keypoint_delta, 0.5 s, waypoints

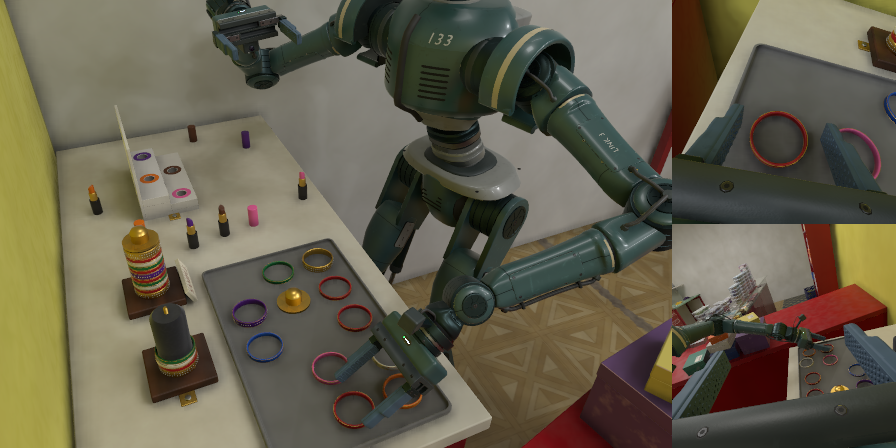R -124 321 982, 47 7 -88, -88 8 -47, 110. L 32 664 499, -75 56 -36, -44 -1 90, 75. Base. Camera 703, 0 59 81, 100 0 0

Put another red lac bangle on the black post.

R500500500 L499517500
